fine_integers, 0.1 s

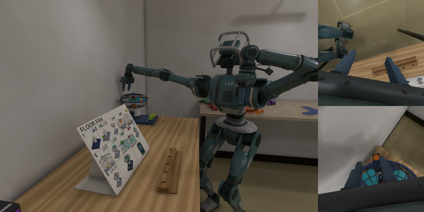R 400 -776 259, -1 -42 -91, -100 4 0, 40. L 368 301 330, 1 -1 -100, 99 16 0, 68. Base. Camera 1194 739 507, -59 -77 -23, -79 61 0
39974,-77582,25918,19360,-20148,4342,3970,36830,30101,33006,20307,23858,-26,6803,0,0,0

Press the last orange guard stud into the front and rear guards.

43855,-73490,27419,19642,-19875,4297,3971,36867,30105,32986,20309,23858,-33,6803,2,-2,0
